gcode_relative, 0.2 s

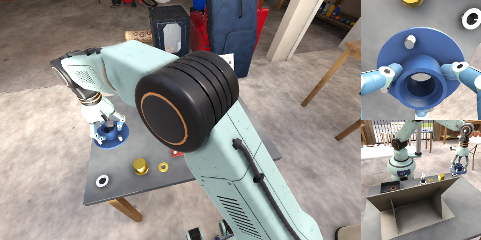R 452 371 175, 0 1 -100, 0 100 1, 51, tips 0 -34 145, 29 18 146, -28 17 146. Base. Camera 51 194 650, 62 -15 -77, -23 -97 0

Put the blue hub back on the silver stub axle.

G91 G1 X-2.4 Y-31.7 Z16.5 A0.0 B0.0 C0.0 S36.4
